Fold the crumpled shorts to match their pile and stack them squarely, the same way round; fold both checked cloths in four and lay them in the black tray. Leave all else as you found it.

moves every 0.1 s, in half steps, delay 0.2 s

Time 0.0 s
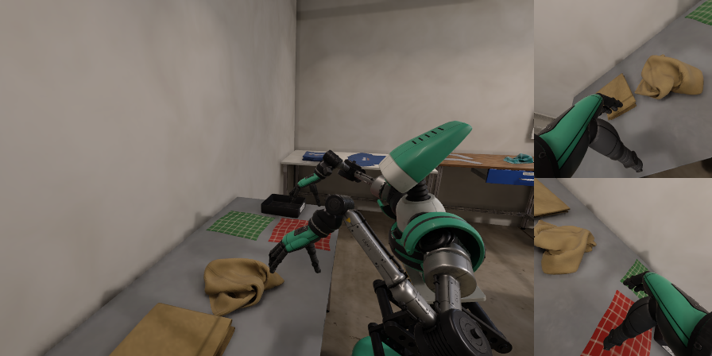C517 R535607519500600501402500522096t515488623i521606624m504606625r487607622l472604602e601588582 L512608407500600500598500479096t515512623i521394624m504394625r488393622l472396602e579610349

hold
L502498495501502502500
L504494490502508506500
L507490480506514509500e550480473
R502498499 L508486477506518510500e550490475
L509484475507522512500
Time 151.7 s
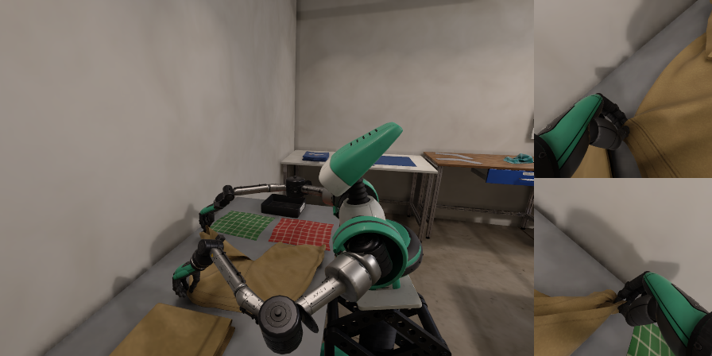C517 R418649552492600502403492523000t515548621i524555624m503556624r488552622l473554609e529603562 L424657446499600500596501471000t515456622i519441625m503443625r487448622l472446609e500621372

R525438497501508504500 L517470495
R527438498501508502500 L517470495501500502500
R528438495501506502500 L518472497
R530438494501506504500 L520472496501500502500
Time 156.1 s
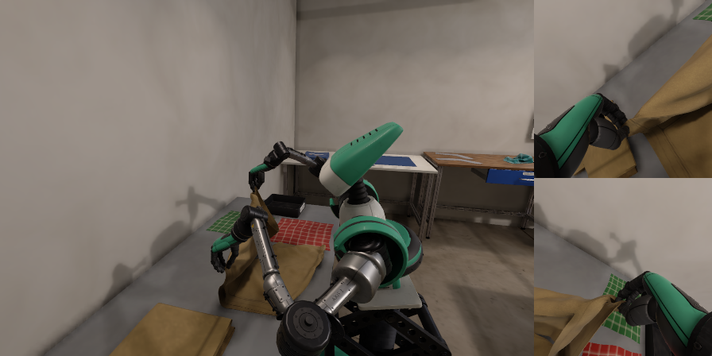C517 R482597539493600504411492546000t515548621i524555625m503556624r488552622l473554609e562584583 L459628438500600500595500470000t515456622i519441625m503443625r487448622l472446609e509610356

hold
hold
hold
hold
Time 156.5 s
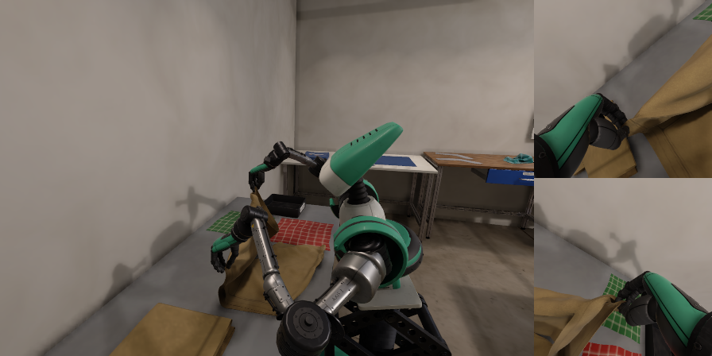C517 R482597539493600504411492546000t515548621i524555625m503556624r488552622l473554609e562584583 L459628438500600500595500470000t515456622i519441625m503443625r487448622l472446609e509610356

hold
hold
hold
hold
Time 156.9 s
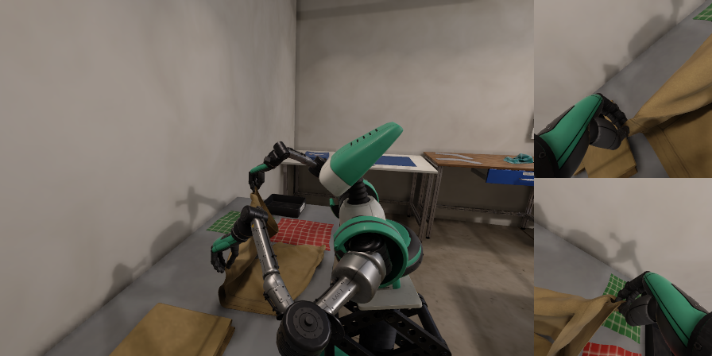C517 R482597539493600504411492546000t515548621i524555625m503556624r488552622l473554609e562584583 L459628438500600500595500470000t515456622i519441625m503443625r487448622l472446609e509610356

hold
hold
hold
hold
hold
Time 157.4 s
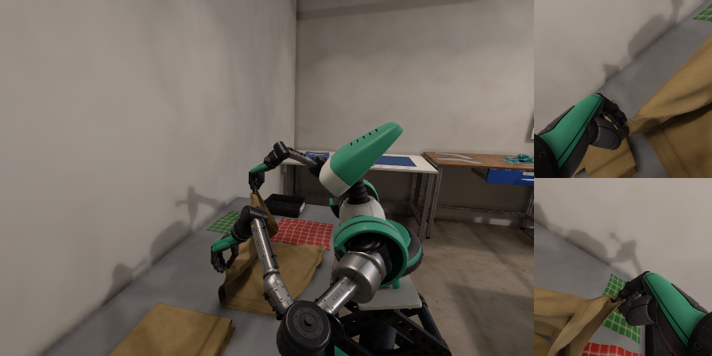C517 R482597539493600504411492546000t515548621i524555625m503556624r488552622l473554609e562584583 L459628438500600500595500470000t515456622i519441625m503443625r487448622l472446609e509610356

hold
R504498500500506500500 L502498499
R506498500500514500500 L504498499
R510500498497522499500 L506500498
R514502498497528499500 L507500497
R515502500497532499500 L508500499500502500500
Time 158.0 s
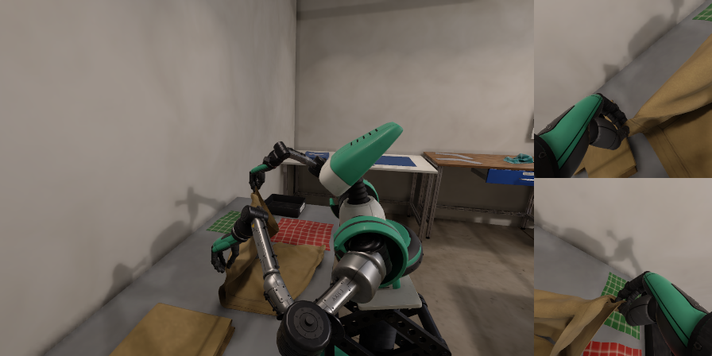C517 R482597539493600504414492551000t515548621i524555625m503556624r488552622l473554609e562583582 L460628438500600500595500470000t515456622i519441625m503443625r487448622l472446609e509610356

R515500500499532498500 L508500499
R514500498499532498500e487478488 L508500499500502500500
R516500498499532498500l500499500e490472487 L508500499
R516500498497532499500e497468488 L507498497500502500500
